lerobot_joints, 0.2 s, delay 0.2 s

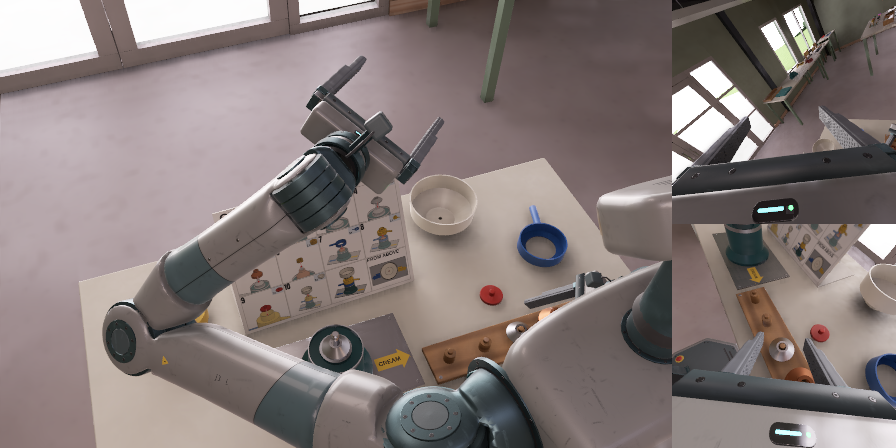R joints 31 70 -94 123 -15 -20 -117, 381 -248 889, 45 54 -71, 76 -64 0, 74. L joints 69 35 -26 144 -115 78 16, 506 51 1521, 61 -77 -21, -76 -49 -41, 128. Torso joints 917. Camera -117 435 2130, 58 -26 -77, -43 -90 -2
{"right_j1.pos": 31.4, "right_j2.pos": 70.3, "right_j3.pos": -94.2, "right_j4.pos": 122.6, "right_j5.pos": -15.3, "right_j6.pos": -20.3, "right_j7.pos": -117.4, "right_grip.pos": 58, "left_j1.pos": 69.3, "left_j2.pos": 35.5, "left_j3.pos": -25.6, "left_j4.pos": 144.1, "left_j5.pos": -114.9, "left_j6.pos": 78.3, "left_j7.pos": 16.4, "left_grip.pos": 100, "t1.pos": 917.3}

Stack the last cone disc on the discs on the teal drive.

{"right_j1.pos": 31.1, "right_j2.pos": 69.4, "right_j3.pos": -94.1, "right_j4.pos": 121.8, "right_j5.pos": -15.5, "right_j6.pos": -20.5, "right_j7.pos": -117.2, "right_grip.pos": 58, "left_j1.pos": 69.3, "left_j2.pos": 35.5, "left_j3.pos": -25.6, "left_j4.pos": 144.1, "left_j5.pos": -114.9, "left_j6.pos": 78.3, "left_j7.pos": 16.4, "left_grip.pos": 100, "t1.pos": 917.2}
